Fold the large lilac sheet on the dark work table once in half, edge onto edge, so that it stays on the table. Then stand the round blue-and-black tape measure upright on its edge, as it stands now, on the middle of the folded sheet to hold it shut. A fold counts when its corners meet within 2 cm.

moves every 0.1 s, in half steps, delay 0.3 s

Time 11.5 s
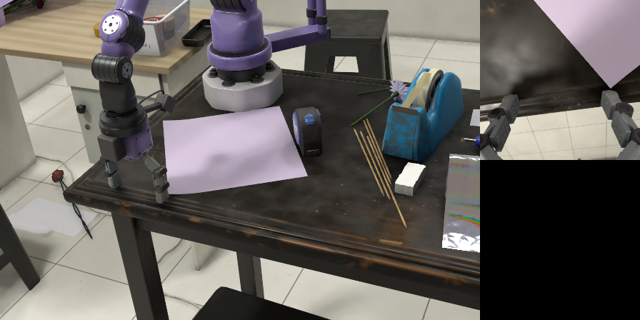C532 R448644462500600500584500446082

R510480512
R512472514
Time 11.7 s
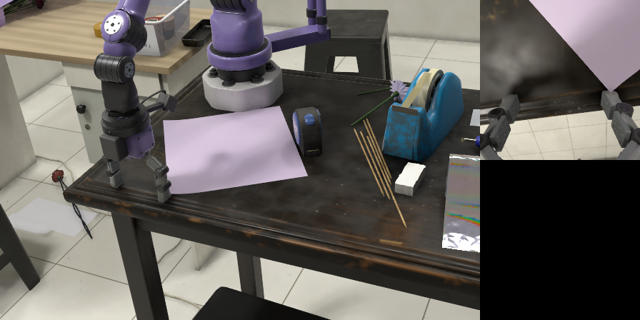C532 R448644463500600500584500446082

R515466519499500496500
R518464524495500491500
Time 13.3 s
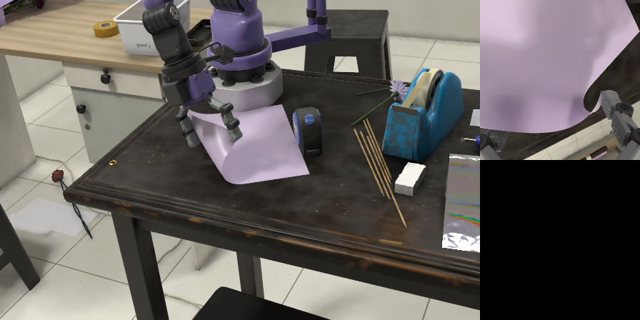C532 R479633478527594480575467443082

R547500496520536514500
R547510496511536506500
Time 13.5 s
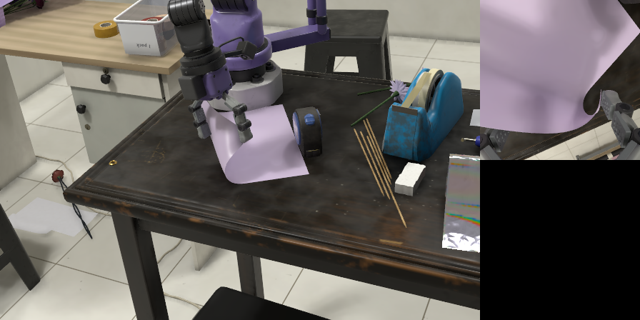C532 R483632478514598487571481432082

R543516496504532503500
R537520496502528500500
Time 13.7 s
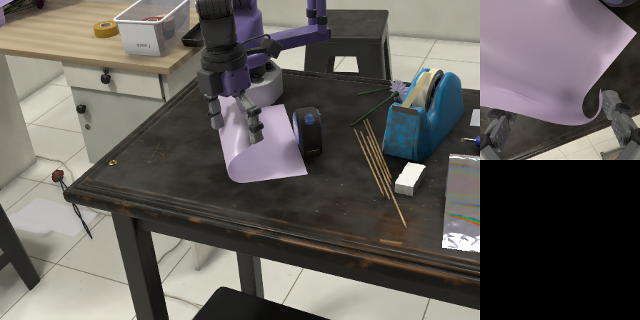C532 R488631478504600495562494422082

R529520499500520498500
R520516500498512498500
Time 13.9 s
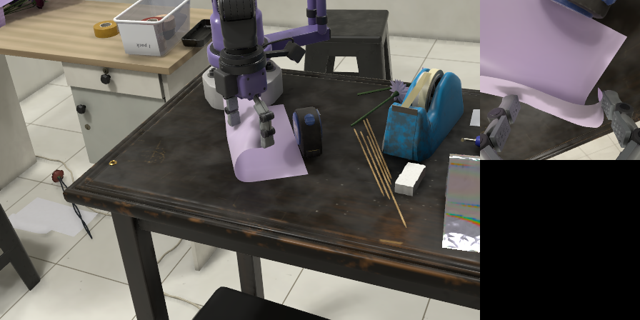C532 R493632477500600500551500414082

R510510500
hold
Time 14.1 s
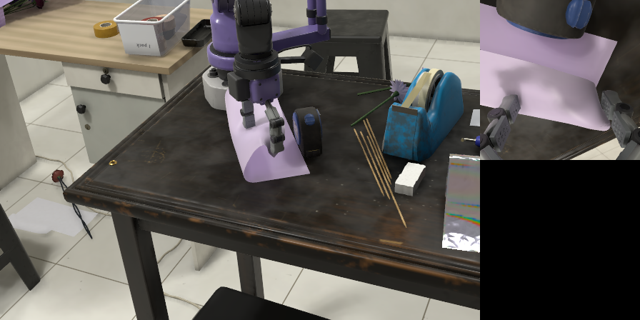C532 R497634477499600501541501409082

R500500500
hold
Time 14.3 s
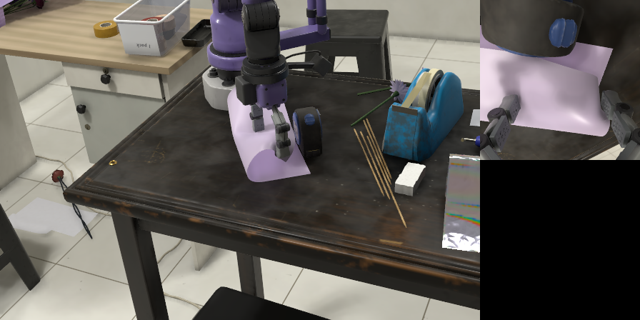C532 R500636477500600500536500407082

hold
hold
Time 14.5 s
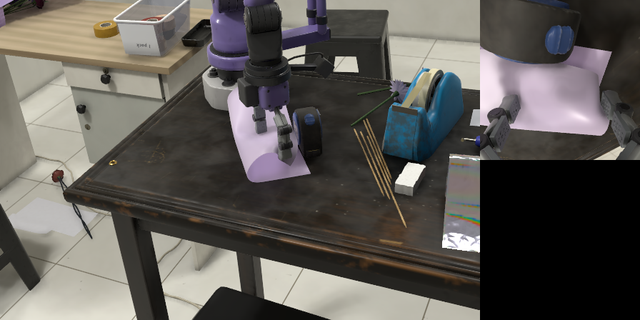C532 R500636477500600500536500407082

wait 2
R502490502477500492490
R503482505456500482490
R504486513462500485490
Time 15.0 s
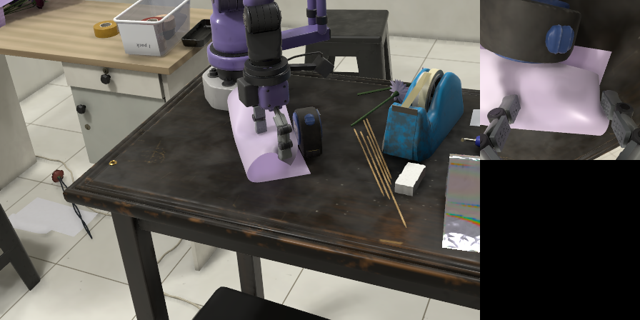C532 R500636477500600500536500407082

R500494520481502493500
R495502528500508500460
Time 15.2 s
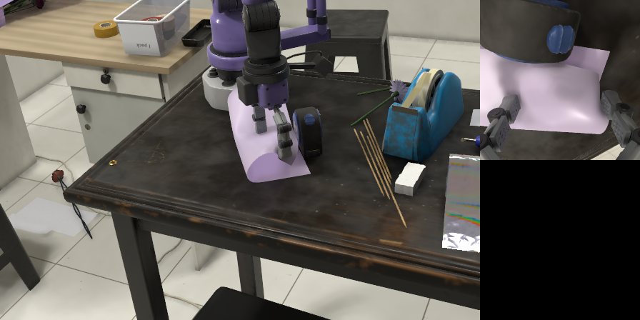C532 R500635477502600493536493407082

R490508531513516504460
R490514531517522505460
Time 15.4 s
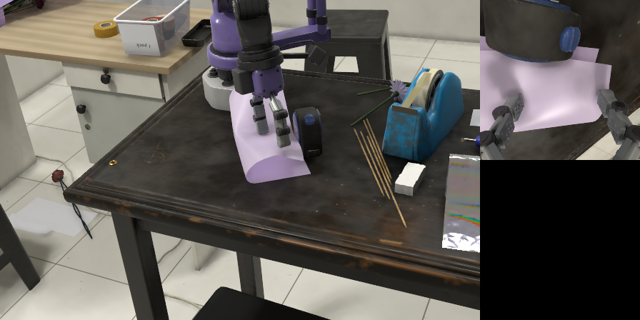C532 R500634478509597477535476410072

R489514527517524505474
R493510515512520502500
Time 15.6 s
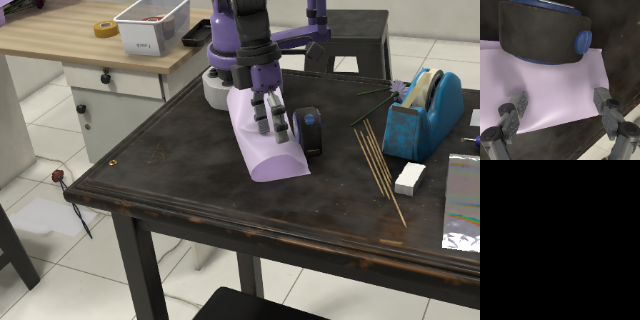C532 R500634481509597476533474409063

R497506504504514501500
R498502500500508500500
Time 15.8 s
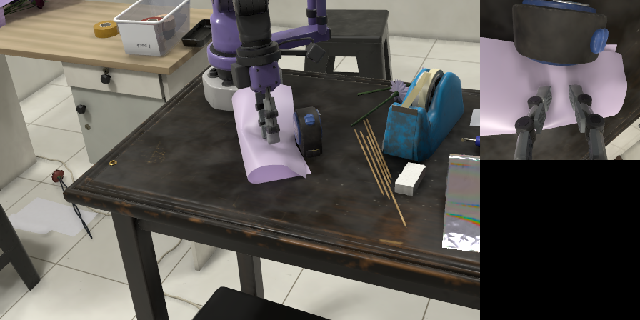C532 R499635484505598482525481405022

hold
R500500500
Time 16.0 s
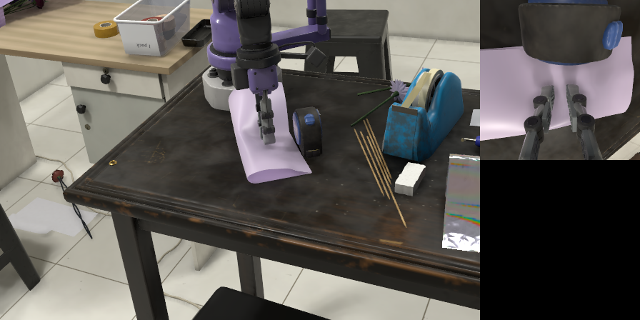C532 R498636486503599486518486403016

hold
R500502500500502500500
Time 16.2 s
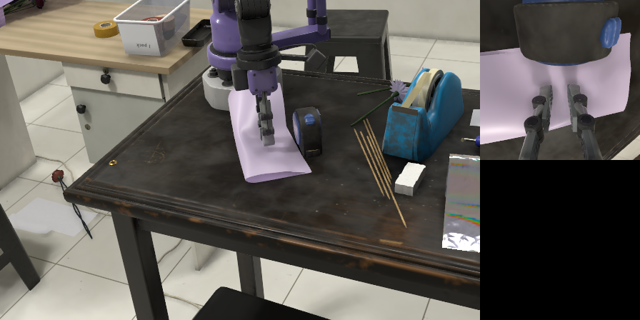C532 R498636486502599486515486402016

R498504498498512500500
R498506498498526500500
R496508497498538500500
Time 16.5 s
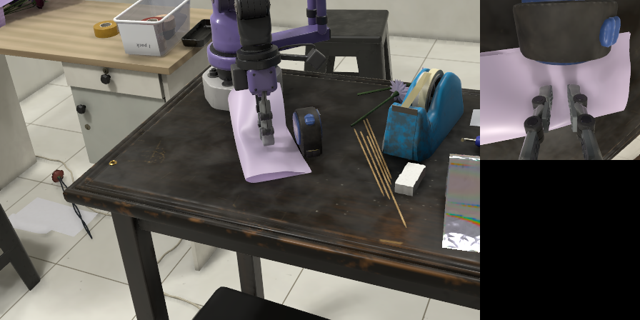C532 R498636486502599486514486402016

R494510497498544500511
R494510501498544502500
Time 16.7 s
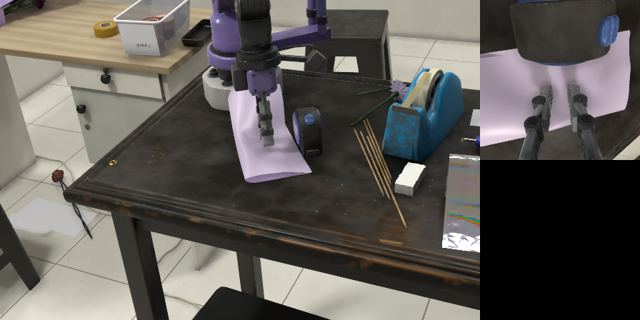C532 R498637486502599485510485402016

R496508501496538501533
R497506495496524501500
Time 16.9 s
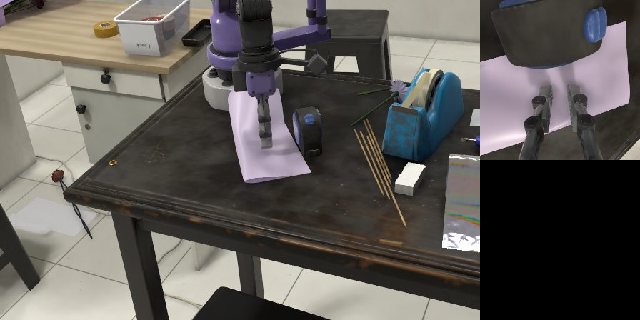C532 R497638486500599484496484401016

R495506491496508501537
R495502485491500503500
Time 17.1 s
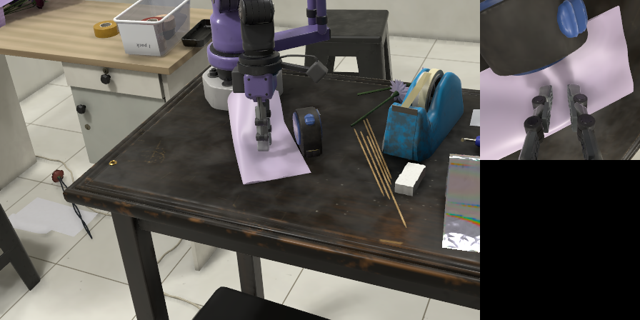C532 R497639486497599484480484403018

R493500481489500502500
R494502477493500503500
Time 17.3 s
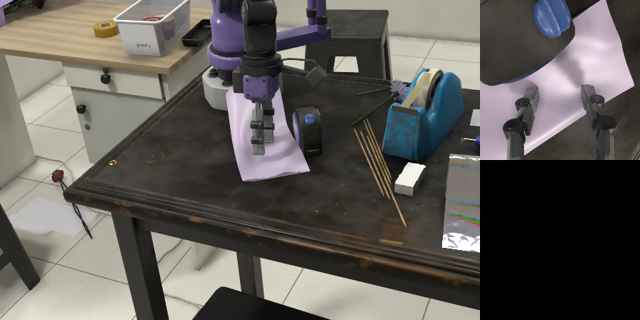C532 R496640485494598483470482406049

R492506476500500500500
R495508483511500496500
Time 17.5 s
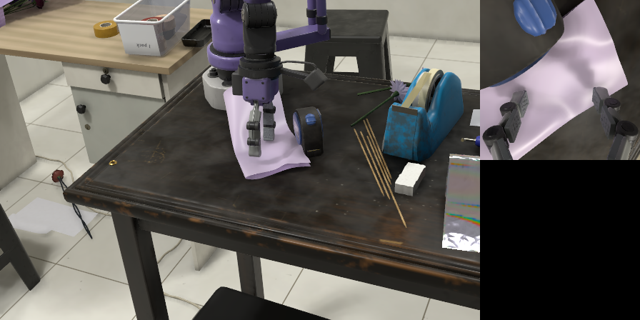C532 R496640484494598480470479407071

R497512491522500492500
R500514498528498491500
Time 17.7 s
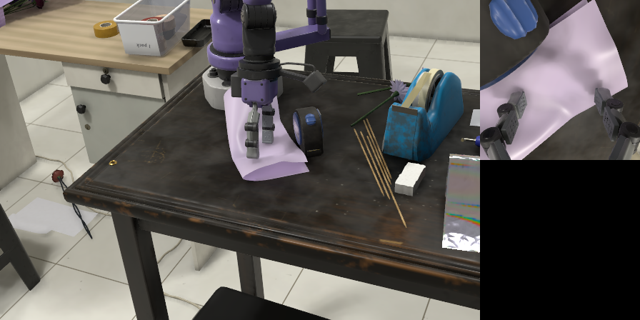C532 R495640481493597477470476408071

R500512500526498492497
R500510500515500495496
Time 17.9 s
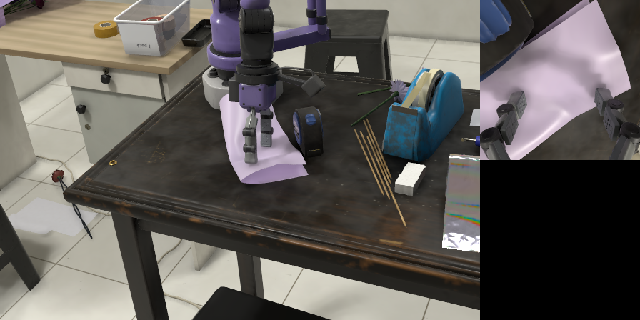C532 R494641479494598481470480407071

R500506498507500497509
R501504484
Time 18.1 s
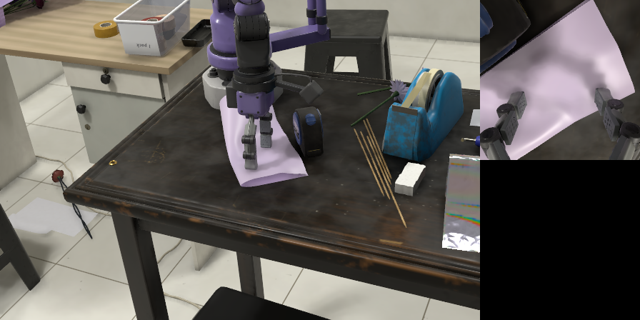C532 R494642479498600492470492405071

R502504466
R503506448
